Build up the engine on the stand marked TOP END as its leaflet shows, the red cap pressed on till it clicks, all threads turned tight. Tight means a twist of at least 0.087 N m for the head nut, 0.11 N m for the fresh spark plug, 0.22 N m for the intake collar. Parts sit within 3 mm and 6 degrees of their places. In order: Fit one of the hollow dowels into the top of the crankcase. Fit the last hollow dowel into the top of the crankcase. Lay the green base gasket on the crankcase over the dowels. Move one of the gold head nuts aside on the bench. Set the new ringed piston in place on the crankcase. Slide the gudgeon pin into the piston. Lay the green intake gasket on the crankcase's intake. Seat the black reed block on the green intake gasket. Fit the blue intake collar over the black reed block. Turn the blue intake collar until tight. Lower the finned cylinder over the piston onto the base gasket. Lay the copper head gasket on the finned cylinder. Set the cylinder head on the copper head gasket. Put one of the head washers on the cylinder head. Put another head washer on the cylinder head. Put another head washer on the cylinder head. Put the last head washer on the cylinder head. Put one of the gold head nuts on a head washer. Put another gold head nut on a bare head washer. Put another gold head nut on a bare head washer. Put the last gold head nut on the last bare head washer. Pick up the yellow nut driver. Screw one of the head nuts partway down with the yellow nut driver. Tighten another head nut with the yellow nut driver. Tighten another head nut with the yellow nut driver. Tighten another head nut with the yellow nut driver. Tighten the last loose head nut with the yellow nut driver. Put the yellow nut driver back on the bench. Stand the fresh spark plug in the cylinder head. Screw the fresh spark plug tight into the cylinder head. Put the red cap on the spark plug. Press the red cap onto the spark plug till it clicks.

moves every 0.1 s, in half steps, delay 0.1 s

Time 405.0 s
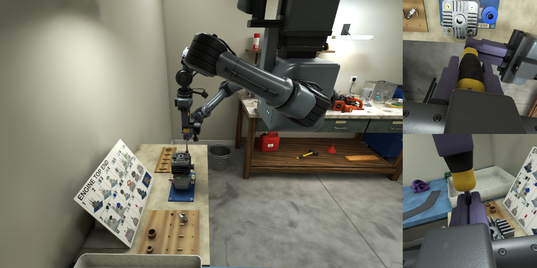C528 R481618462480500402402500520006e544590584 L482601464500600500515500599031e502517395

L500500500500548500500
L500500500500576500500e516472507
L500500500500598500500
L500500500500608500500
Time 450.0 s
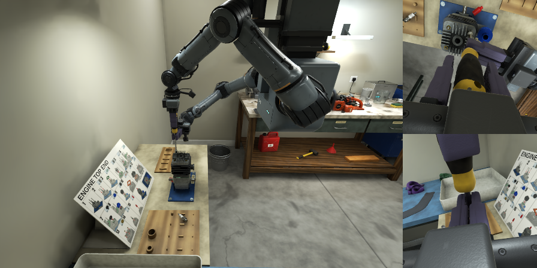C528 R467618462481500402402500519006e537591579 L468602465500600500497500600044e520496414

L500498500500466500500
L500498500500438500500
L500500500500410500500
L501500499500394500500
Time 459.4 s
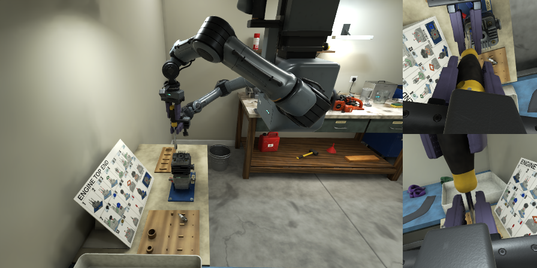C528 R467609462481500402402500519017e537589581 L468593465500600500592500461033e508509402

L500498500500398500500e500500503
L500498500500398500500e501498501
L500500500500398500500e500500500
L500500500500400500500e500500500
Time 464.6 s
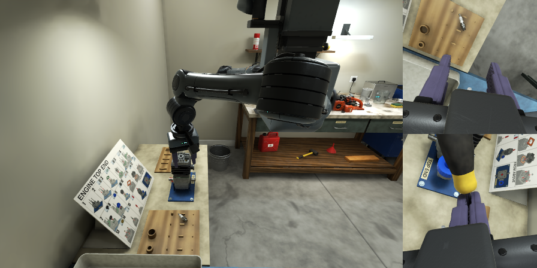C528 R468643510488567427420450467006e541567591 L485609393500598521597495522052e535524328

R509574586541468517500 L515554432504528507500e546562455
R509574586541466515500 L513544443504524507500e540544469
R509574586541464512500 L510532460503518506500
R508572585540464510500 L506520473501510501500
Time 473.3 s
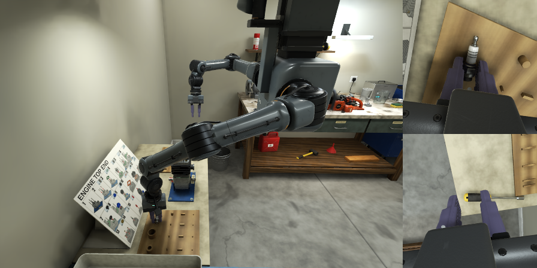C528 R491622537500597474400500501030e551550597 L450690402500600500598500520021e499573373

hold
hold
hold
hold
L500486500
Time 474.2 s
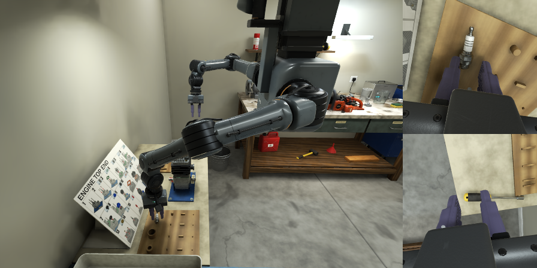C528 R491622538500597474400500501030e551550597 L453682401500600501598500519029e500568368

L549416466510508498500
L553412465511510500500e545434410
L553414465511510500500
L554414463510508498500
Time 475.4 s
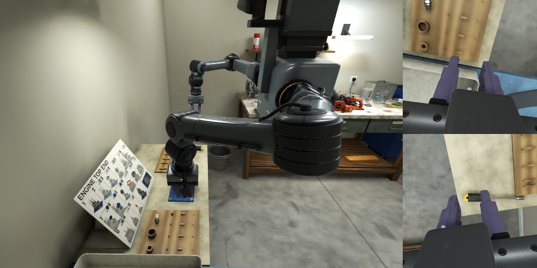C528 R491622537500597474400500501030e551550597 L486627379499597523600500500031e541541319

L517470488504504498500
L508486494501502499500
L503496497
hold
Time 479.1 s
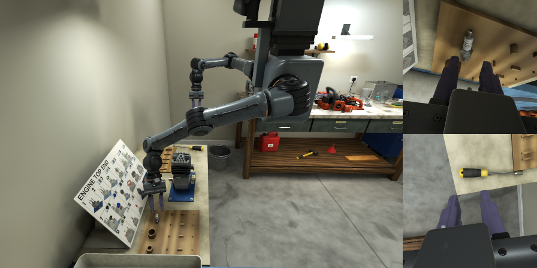C528 R492622561500597474400500502030e552550619 L451682406512584447598499520031e497579422

hold
hold
L499498499
hold
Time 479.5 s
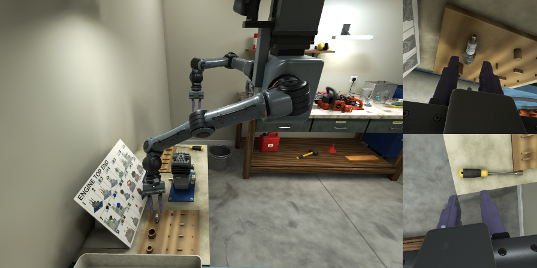C528 R492622561500597474400500502030e552550619 L450683406512583445598500520031e500584428

hold
hold
Le503506500
Le509514503
Le511518505
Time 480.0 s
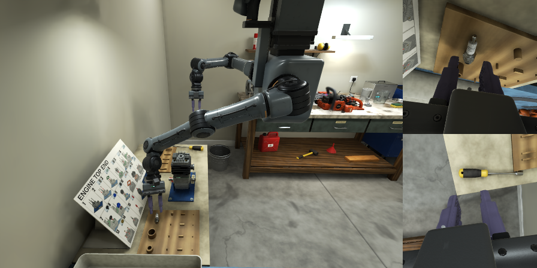C528 R492622561500597474400500502030e552550619 L450683406511583445598500520031e500585428

Le510518507
Le509514508
Le507512513
Le507510513
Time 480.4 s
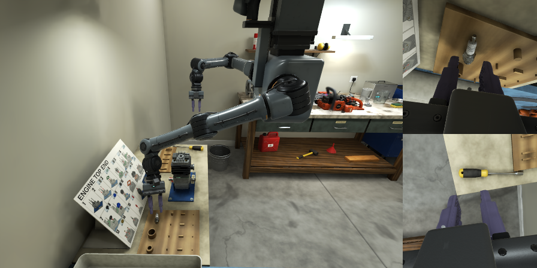C528 R492622561500597474400500502030e552550619 L450683406512583446598500520031e502588430

hold
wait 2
Le495496479
Le494496469
Le492496456
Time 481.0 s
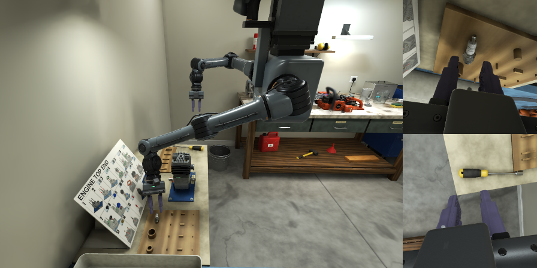C528 R492622561500597474400500502030e552550619 L450683406512583445598500520031e503590431

hold
Le493502444
Le497506448
Le503512459
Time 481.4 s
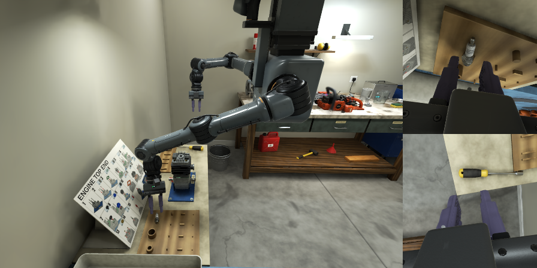C528 R492622561500597474400500502030e552550619 L450683407511583446598500520031e502589425

Le505514472
Le507516476
Le509518476
Le512522476
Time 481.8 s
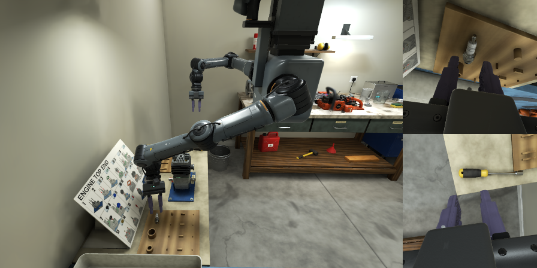C528 R492622561500597474400500502030e552550619 L450683406512583445598500520031e503592418

Le514526477
Le515528481
L500508500
L497518500501500501500
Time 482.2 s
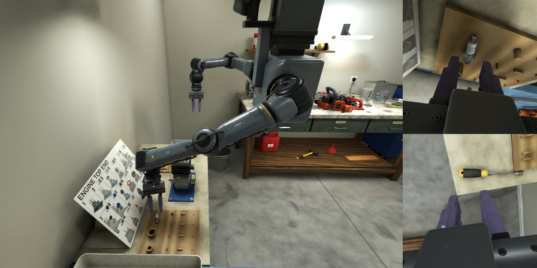C528 R492622561500597474400500502030e552550619 L450683406512583446598499520031e506598414

L499524501
L500524500
L499522501
L499518501
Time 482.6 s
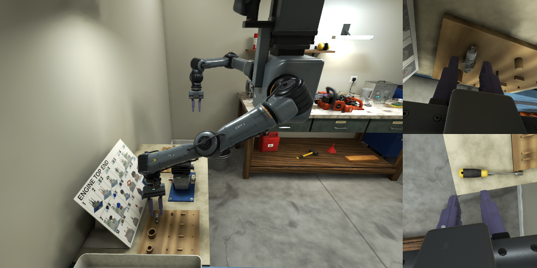C528 R492622561500597474400500502030e552550619 L450688406512583446598500520031e507599413

L500510500
L500504500
hold
L500500500500500500475
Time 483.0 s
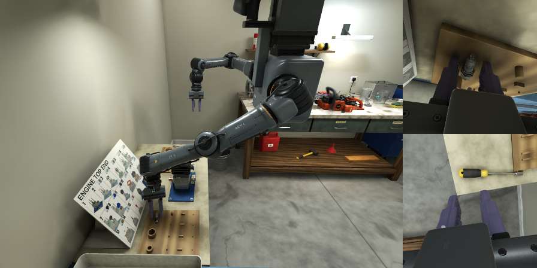C528 R492622561500597474400500502030e552550619 L450690406511583446598500520031e507600414

hold
hold
hold
hold
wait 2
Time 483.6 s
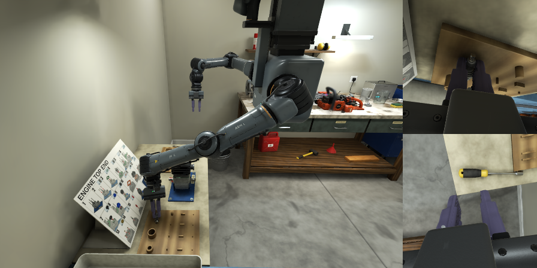C528 R492622561500597474400500502030e552550619 L450690406511583446598500520012e507600414

hold
L500490500
L500480500
L499476499
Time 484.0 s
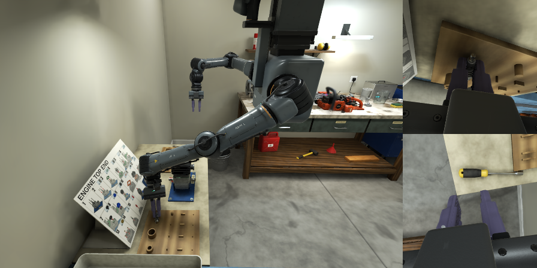C528 R492622561500597474400500502030e552550619 L450689406511583446598500520011e507600414

L500478500
L500488500
L500496500
hold
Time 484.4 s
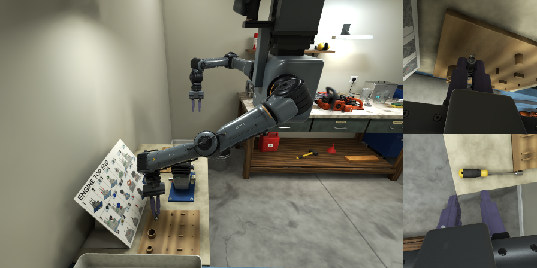C528 R492622561500597474400500502030e552550619 L450685406511583446598500520011e507599413

hold
L499500501
L502500504 B500501500
L503500508 B501503500
L503500511 B501506500
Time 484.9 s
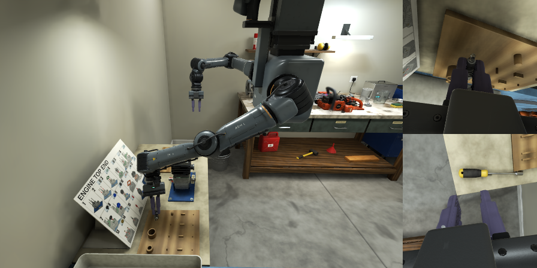C528 R492622560500597474400500502030e552550619 L450685407511583446598500520011e507599413

L503500514 B502508500
L505500518 B502509500
L503500523 B503511500
L505498527 B503513500
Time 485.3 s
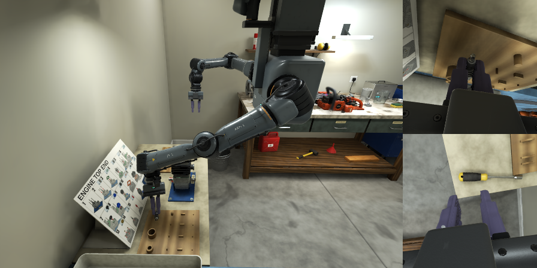C528 R491622557500597474400500502030e551550616 L450685407511583446598500520011e506599412

L506498525 B503514500
L508500530 B503514500
L508502532 B503515500
L506500531 B503515500
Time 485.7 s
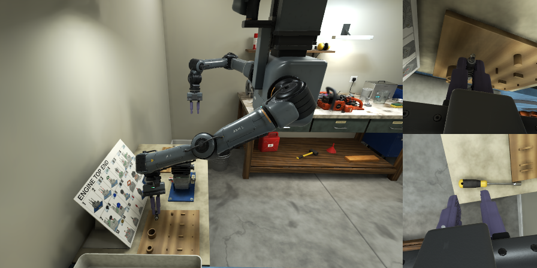C528 R489622551500597474400500502030e550550610 L450685407511583446598500520011e504599410

L506498528 B503515500
L508500530 B504514501
L506500528 B504513501
L506500525 B503512500
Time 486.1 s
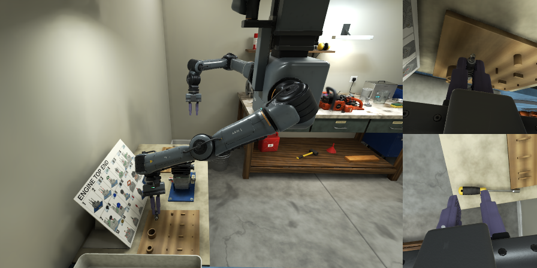C528 R487622544500597474400500502030e548550604 L450685407511583446598500520011e503599407

L506500522 B502511500
L505500518 B502510500
L503500514 B502508500
L502500510 B501505500
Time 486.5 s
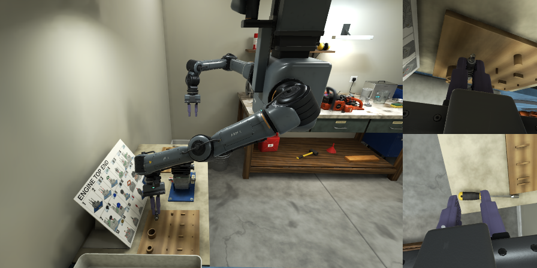C528 R486622539500597474400500502030e547550599 L449685407511583446598500520011e502598406

L502500507 B500503500
hold
hold
hold
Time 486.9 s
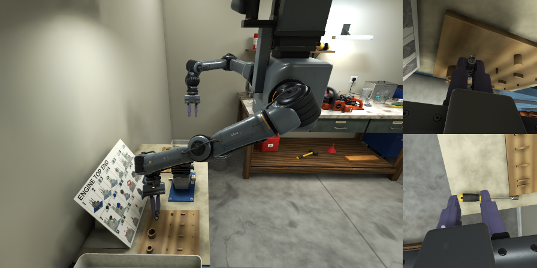C528 R486622538500597474400500502030e546550597 L450685407511583446598500520011e502598405

hold
L493498507510502507500
L485496519520504514500
L482494522524506518500e536556448
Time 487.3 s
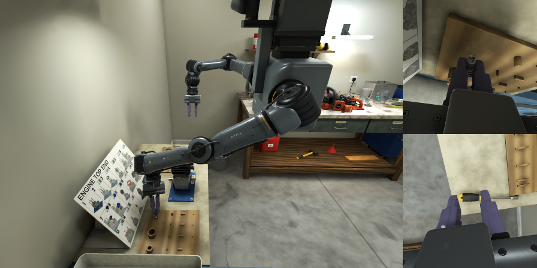C528 R486622538500597474400500502030e546550597 L448685408508586450598503519011e502599404

L479492525530506521500e550570442
L476490522533506523500e554564441
L468484530539510529500e558556431
L467478540545512534500e556544415
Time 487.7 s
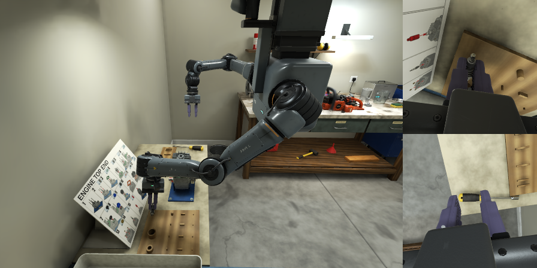C528 R486622538500597474400500502030e546550597 L443683414491595472598515517011e511612392

L473466546550516531500e549528417
L481454551554522521500e538514431
L501434554555530506500e509496456
L522416555551536490500e477470464
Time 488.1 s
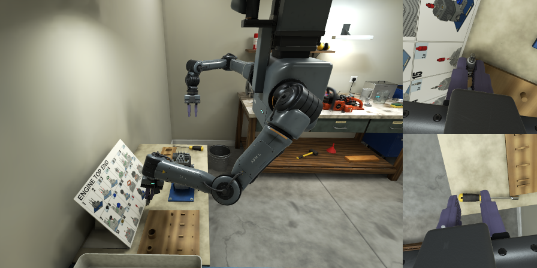C528 R486622538500597474400500502030e546550597 L439674424471595511595528512011e521618376

L534408552543540481500e444428449
L544412547533542474500e429396438
L549412544529546470500e425378451
L555408547526550467500e427374478
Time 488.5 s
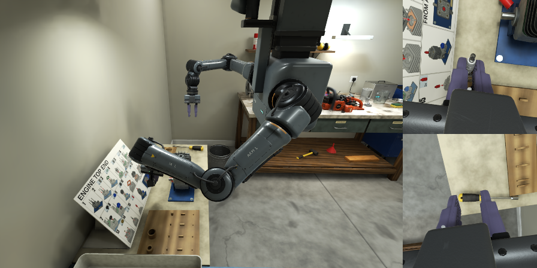C528 R486622538500597474400500502030e546550597 L447655435493589544598514488011e512605365

L552402547528550468500e432378502
L552402547529548470500e441386521
L556412548532548470500e456406538
L558428550535546472500e463428550
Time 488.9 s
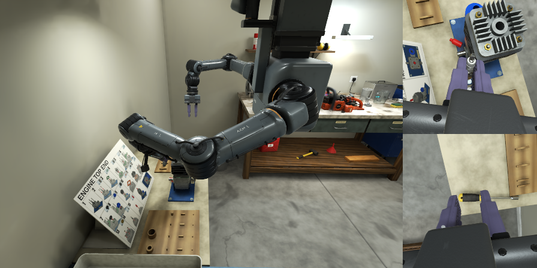C528 R486622538500597474400500502030e546550597 L459635446531576558589499454011e498580364

L559458548535538475500e473454549
L555486541532530478500e483476547
L546502530525522482500e490492540
L530504521517514488500e495496528
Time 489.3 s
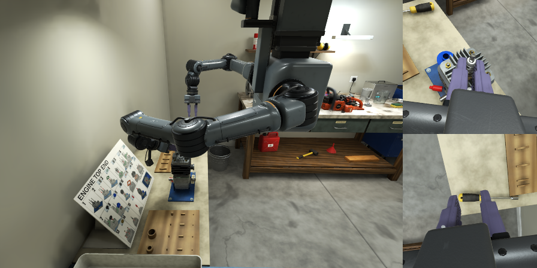C528 R486622538500597474400500502030e546550597 L471628455559552562573499431011e492569374

L514502511508506494500
hold
hold
L501508499496500496500
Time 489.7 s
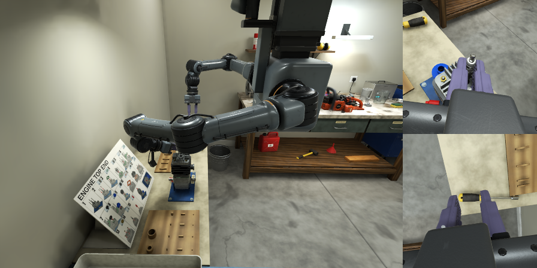C528 R486622538500597474400500502030e546550597 L474628458563547562570500428011e491569378

L500516500493502493500
L499516501493502493500e495484528
L499512501493500493500e495486523
L500510500493500493500e496490524
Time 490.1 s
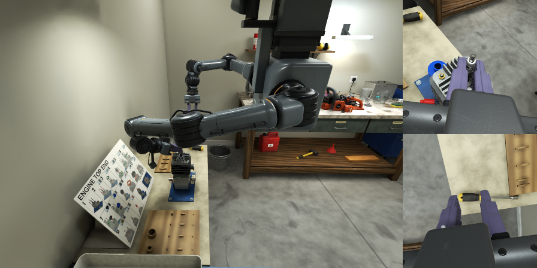C528 R486622538500597474400500502030e546550597 L474631458566546559569494428011e490567382

L497508503493500493500e496486527
L496506502
L499504501497500500500
hold
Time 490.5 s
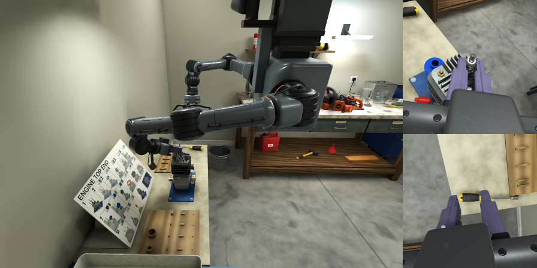C528 R486622538500597474400500502030e546550597 L474633458568546557569488428011e489565387

L499500501e500494497
L497502503e499492499
Le498494496
L500500500504500504500
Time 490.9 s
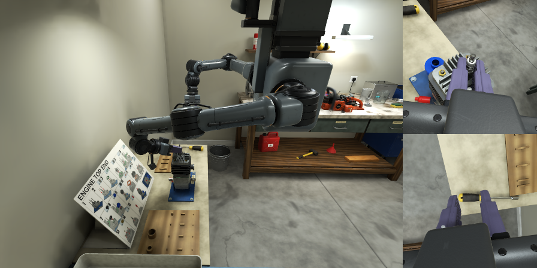C528 R486622538500597474400500502030e546550597 L473633458568547557569488428011e489564387

L501500499512500508500
L503500497513500510500e509506456
L503502497512500511500
L503502497
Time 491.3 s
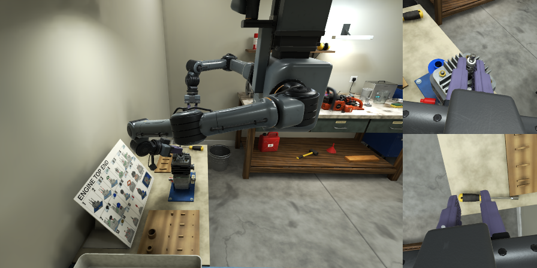C528 R486622538500597474400500502030e546550597 L474633458565547560569497428011e490565381

hold
L501502499
L501504499
hold
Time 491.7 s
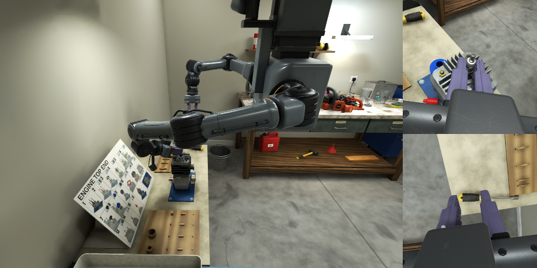C528 R486622538500597474400500502030e546550597 L474634457564547561569500428011e491566378

L501502501500500500500
hold
hold
L501502501500506500500
L501502501500512500500
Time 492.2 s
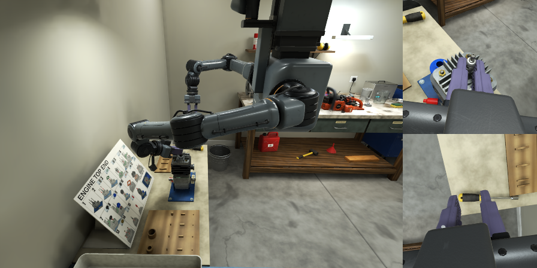C528 R486622538500597474400500502030e546550597 L474634457564547561569500427011e491566377

L503504500499516501500
L501504501499518501500
L501504501500518500500
L501502501500518500500
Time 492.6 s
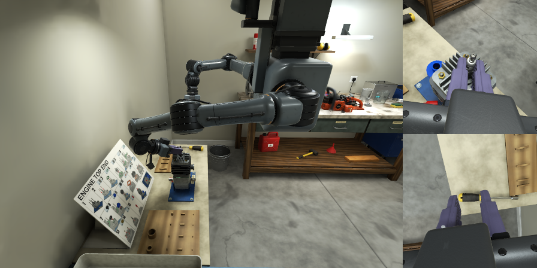C528 R486622538500597474400500502030e546550597 L474634457571547552559499420011e489561388

L501502501500516500500
L501502501500514500500
hold
hold
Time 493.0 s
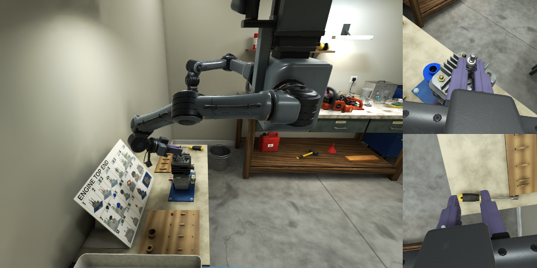C528 R486622538500597474400500502030e546550597 L474634457577547544550499414011e488557399

hold
L501502499500500500513
hold
hold
hold
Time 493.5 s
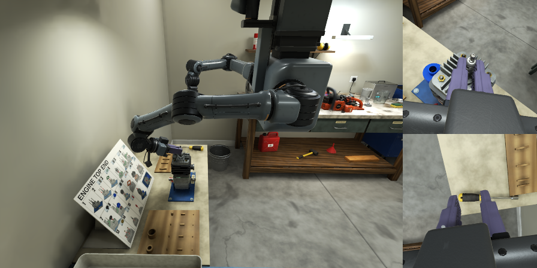C528 R486622538500597474400500502030e546550597 L474634457577547544550499413011e488557400

hold
hold
L499498501
hold
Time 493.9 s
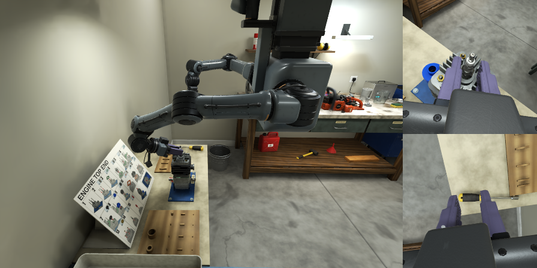C528 R486622538500597474400500502030e546550597 L474634457577547544550499413024e488557400

hold
hold
L496490496
L491478495494498500510
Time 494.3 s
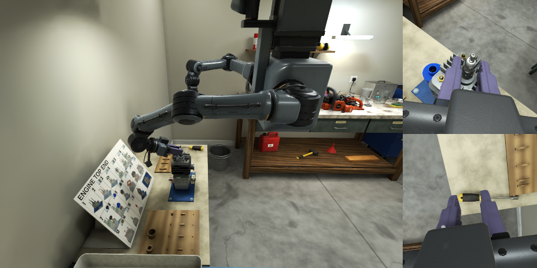C528 R486622538500597474400500502030e546550597 L474633457577547544550499413024e488557400

L491476497473486505500
L500480500451474505500
L506476500435462507500e500468439
L506474503428452512500e504458426
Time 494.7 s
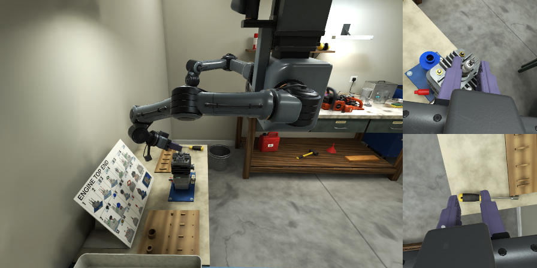C528 R486622538500597474400500502030e546550597 L473629457569560540562480424031e488552396

L501472501427444516500e506458439
L503474503430438519500e509456467
L503474503437432520500e511442477
L501476501444428524500e510448493
